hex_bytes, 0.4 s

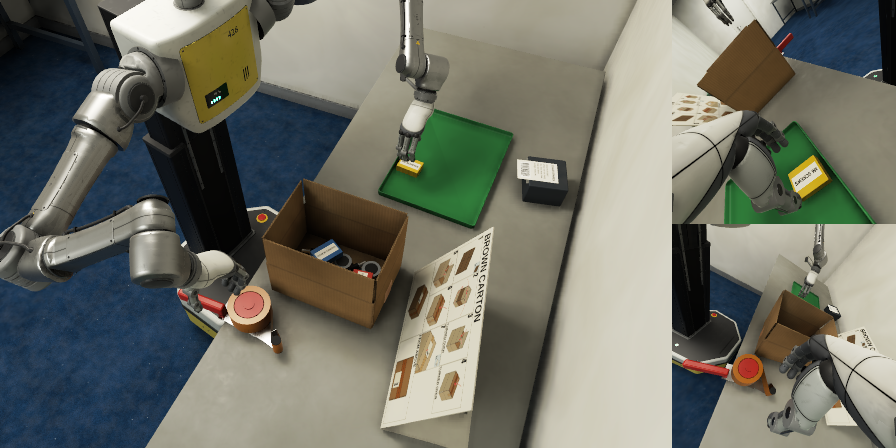R -253 908 506, -12 98 -13, 66 17 73, 60, tips 12 13 134, 25 89 135, 6 89 136, -11 89 131. L 211 1111 1113, 12 99 1, 50 -7 86, 69, tips 12 -9 134, 25 -94 136, 7 -94 136, -11 -94 131. Base. Camera 1992, -1 80 60, 100 1 0

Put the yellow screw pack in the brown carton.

7FD8018018008008006C080080080080080080080080080080080080080B80981A7F38077EB550800800800800800800800800800800800800800800800
